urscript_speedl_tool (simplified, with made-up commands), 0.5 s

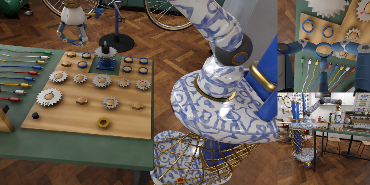R -220 423 691, -1 100 -1, -29 -1 -96, 36, tips 0 -26 132, 23 13 132, -23 13 132. Base. Camera 1401, 5 71 70, 100 -8 0

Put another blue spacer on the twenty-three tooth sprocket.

speedl(in_tool([0.169, -0.075, -0.014, 0.00, 0.01, -0.40]), a=5)
rq_move(217)
set_thumb([0.000, 0.002, 0.000])
set_index([0.000, 0.000, 0.000])
set_middle([0.000, 0.000, 0.000])
set_base([0.000, 0.000, 0.000])
